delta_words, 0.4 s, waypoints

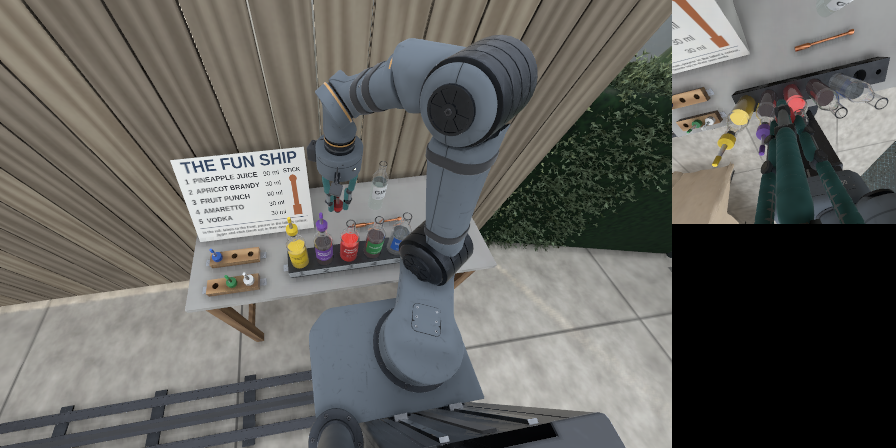R 5 559 430, -1 100 1, 78 0 62, 30. Camera 839, 0 84 54, 100 0 0

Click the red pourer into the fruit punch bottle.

R right 37 up 3 near 37 tipnear 1 tipright 1 close 12
